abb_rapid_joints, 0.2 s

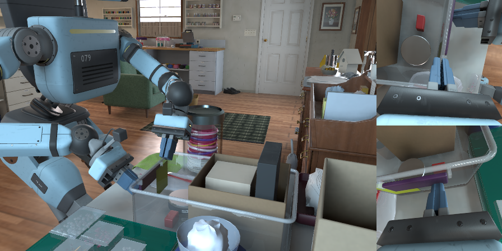R joints 3 68 -23 119 -161 45 55, 554 -454 85, 82 0 -57, 0 -100 0, 0. L joints 65 -22 -67 50 66 -67 153, 586 -340 128, 1 -56 -83, -100 -1 0, 3. Torso joints 214. Camera 910 -1036 443, -34 89 -29, 93 36 1
T_ROB_R: MoveAbsJ [3.3,67.8,-22.6,119.2,-161.1,44.6,55.4], vmax, fine, tool0;
T_ROB_R: g_MoveTo 0.0;
T_ROB_L: MoveAbsJ [64.8,-22.2,-67.1,49.6,65.9,-66.6,152.6], vmax, fine, tool0;
T_ROB_L: g_MoveTo 2.7;
Set_torso [213.5];

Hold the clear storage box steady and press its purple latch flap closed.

T_ROB_R: MoveAbsJ [3.7,67.4,-22.8,118.8,-161.1,44.5,55.1], vmax, fine, tool0;
T_ROB_R: g_MoveTo 0.5;
T_ROB_L: MoveAbsJ [64.8,-22.3,-67.1,49.6,66.1,-66.7,152.1], vmax, fine, tool0;
T_ROB_L: g_MoveTo 1.1;
